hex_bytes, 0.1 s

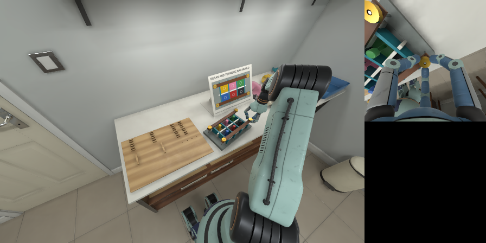R 462 600 553, 1 100 1, 82 0 -57, 24, tips 0 -20 147, 17 9 147, -17 10 146. Base. Head -26 49. Camera 1485, 0 75 66, 100 0 0

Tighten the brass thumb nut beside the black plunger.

800800800800800800E6A8008577E87D67E17D982E7E77DE800800800800800
